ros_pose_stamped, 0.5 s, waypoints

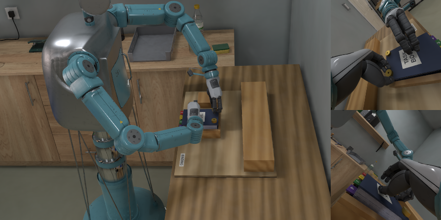R 421 -5 941, 0 71 -70, 0 70 71, 20, tips 15 30 124, 24 64 126, 6 65 125. L 510 41 933, 0 1 -100, -39 92 1, 24, tips 16 -26 124, 25 -65 125, 7 -65 126. Base. Camera 599 -1634 2138, -15 80 -58, 99 11 -10
right_pose: {position: {x: 0.4213, y: -0.0052, z: 0.9408}, orientation: {x: 0.002, y: -0.922, z: -0.388, w: 0.001}}
right_gripper: {position: 0.0200}
right_thumb: {thumb_x: 0.0154, thumb_y: 0.0298, thumb_z: 0.1237}
right_index: {index_x: 0.0242, index_y: 0.0644, index_z: 0.1257}
right_middle: {middle_x: 0.0062, middle_y: 0.0651, middle_z: 0.1253}
left_pose: {position: {x: 0.5097, y: 0.0411, z: 0.9327}, orientation: {x: -0.199, y: 0.980, z: 0.003, w: 0.003}}
left_gripper: {position: 0.0238}
left_thumb: {thumb_x: 0.0157, thumb_y: -0.0262, thumb_z: 0.1243}
left_index: {index_x: 0.0251, index_y: -0.0649, index_z: 0.1254}
left_middle: {middle_x: 0.0067, middle_y: -0.0652, middle_z: 0.1257}
base: {forward: 0.0000, left: 0.0000, turn_left: 0.000}

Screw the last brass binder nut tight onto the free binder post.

right_pose: {position: {x: 0.4211, y: -0.0069, z: 0.9329}, orientation: {x: 0.001, y: -0.924, z: -0.383, w: 0.001}}
right_gripper: {position: 0.0411}
right_thumb: {thumb_x: 0.0137, thumb_y: 0.0091, thumb_z: 0.1261}
right_index: {index_x: 0.0242, index_y: 0.0643, index_z: 0.1257}
left_pose: {position: {x: 0.5087, y: 0.0405, z: 0.9325}, orientation: {x: -0.371, y: 0.928, z: -0.002, w: -0.002}}
left_gripper: {position: 0.0313}
left_thumb: {thumb_x: 0.0157, thumb_y: -0.0238, thumb_z: 0.1243}
left_index: {index_x: 0.0241, index_y: -0.0700, index_z: 0.1253}
left_middle: {middle_x: 0.0067, middle_y: -0.0701, middle_z: 0.1257}
base: {forward: 0.0000, left: 0.0001, turn_left: 0.000}
